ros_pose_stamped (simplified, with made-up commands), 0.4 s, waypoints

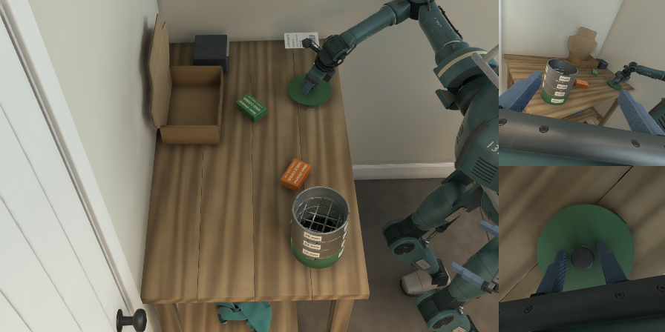R 376 -532 33, 25 -26 -93, -73 -68 -1, 44. L 308 286 316, 56 -83 -7, -81 -56 13, 110. Base. Camera 920 819 1515, -14 -59 -80, -96 27 -3
right_pose: {position: {x: 0.3761, y: -0.5316, z: 0.0327}, orientation: {x: 0.901, y: -0.393, z: 0.169, w: 0.069}}
right_gripper: {position: 0.0440}
left_pose: {position: {x: 0.3077, y: 0.2863, z: 0.3159}, orientation: {x: 0.669, y: -0.300, z: 0.578, w: 0.358}}
left_gripper: {position: 0.1100}
base: {forward: 0.0000, left: 0.0000, turn_left: 0.000}

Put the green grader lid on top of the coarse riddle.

right_pose: {position: {x: 0.3753, y: -0.5314, z: 0.0329}, orientation: {x: 0.901, y: -0.394, z: 0.169, w: 0.069}}
right_gripper: {position: 0.0040}
left_pose: {position: {x: 0.3076, y: 0.2864, z: 0.3158}, orientation: {x: 0.669, y: -0.300, z: 0.579, w: 0.358}}
base: {forward: 0.0001, left: -0.0001, turn_left: 0.000}
